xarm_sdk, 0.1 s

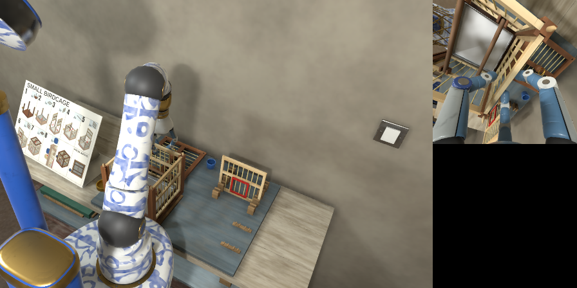R 494 176 215, -1 1 -100, 100 -1 -1, 38, tips 0 -24 147, 23 14 147, -25 15 147. Base. Camera -366 -392 1107, 71 29 -64, 44 -89 9
arm.set_servo_cartesian([494.4, 176.0, 214.5, -179.7, -0.6, 89.2])
arm.set_gripper_position(225)
arm.move_thumb(0.0, -24.3, 146.7)
arm.move_index(23.4, 14.1, 147.2)
arm.move_middle(-24.7, 14.7, 146.5)
base.move(0.0, 0.0, 0.0)

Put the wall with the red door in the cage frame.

arm.set_servo_cartesian([494.5, 176.0, 214.6, -179.7, -0.6, 89.2])
arm.set_gripper_position(197)
arm.move_thumb(0.0, -24.5, 146.7)
arm.move_index(20.5, 12.5, 146.2)
arm.move_middle(-20.7, 12.6, 146.5)
